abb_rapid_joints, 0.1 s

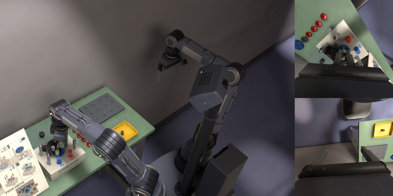R joints -27 6 -15 84 -18 95 11, 396 -243 256, 0 0 -100, 0 100 0, 110. L joints 28 13 21 91 -25 75 45, 429 356 128, 0 0 -100, -73 69 0, 14. Torso joints 433. Base. Camera -464 889 1479, 46 -54 -71, -67 -73 12
T_ROB_R: MoveAbsJ [-26.9,5.6,-15.0,84.0,-18.3,94.7,11.2], vmax, fine, tool0;
T_ROB_R: g_MoveTo 110.0;
T_ROB_L: MoveAbsJ [28.1,12.9,20.8,91.1,-25.0,75.4,44.9], vmax, fine, tool0;
T_ROB_L: g_MoveTo 14.5;
Set_torso [432.6];
Set_base [0.0,0.0,0.0];

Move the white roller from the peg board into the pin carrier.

T_ROB_L: MoveAbsJ [28.1,13.0,20.7,91.3,-25.1,75.1,45.0], vmax, fine, tool0;
T_ROB_L: g_MoveTo 0.4;
Set_base [0.0,-0.1,0.0];
